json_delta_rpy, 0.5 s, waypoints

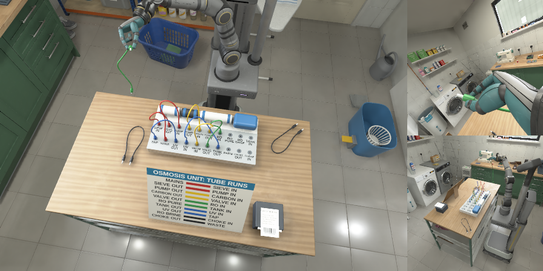R 437 -351 548, 90 30 -31, 32 -95 1, 3, tips 13 28 104, 13 49 106, 5 37 53. Base. Camera 1067 -21 1191, -45 -4 -89, -14 99 2

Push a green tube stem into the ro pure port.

{"arm": {"position": {"x": 0.3, "y": 2.0, "z": 0.5}, "rotation": {"roll": 0.0, "pitch": 0.0, "yaw": -0.1}, "grip": 0.00, "thumb": {"thumb_x": 1.3, "thumb_y": 11.3, "thumb_z": -3.3}, "index": {"index_x": 1.8, "index_y": -11.1, "index_z": -4.0}, "middle": {"middle_x": 0.0, "middle_y": 0.1, "middle_z": 0.0}}, "base": {"forward": 2.3, "left": 146.0, "turn_left": -0.2}}
